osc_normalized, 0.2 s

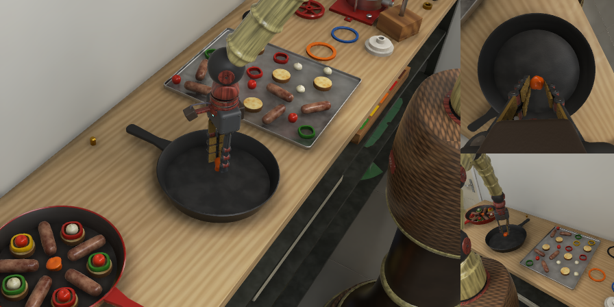R 625 37 78, -1 0 -100, -44 90 0, 33. Base. Camera 621 1237 1226, -1 -73 -68, -100 -5 7

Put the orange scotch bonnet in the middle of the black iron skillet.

[0.014, -0.005, -0.064, 0.000, 0.000, 0.000, 0.57, 0.000, 0.000, 0.000]
